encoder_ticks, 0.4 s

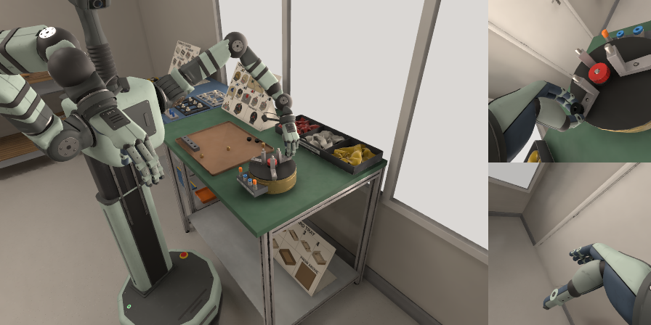R joints 168 24 26 92 45 -35 -29, 525 -249 458, 0 0 -100, 100 0 0, 81, tips 13 -10 103, 18 89 104, 3 89 105, -11 90 102. L joints 136 43 -28 93 -34 -25 -75, 459 429 111, 1 0 -100, -75 66 0, 17, tips 14 -22 105, 21 -53 106, 5 -51 105, -9 -36 47. Torso joints 798. Base. Camera 979 -505 762, -53 65 -54, 80 59 -7
3961,2323,2344,3094,2556,1645,1717,81,13,-10,103,18,89,104,3,89,105,-11,90,102,3599,2534,1735,3105,1658,1764,1199,17,14,-22,105,21,-53,106,5,-51,105,-9,-36,47,798,0,0,2048

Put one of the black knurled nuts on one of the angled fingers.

3964,2323,2344,3098,2557,1645,1718,81,13,-10,103,18,89,104,3,89,105,-11,90,102,3485,2548,1801,2919,1549,1507,1072,2,13,-30,103,19,-44,104,5,-49,105,-9,-35,48,798,0,0,2048
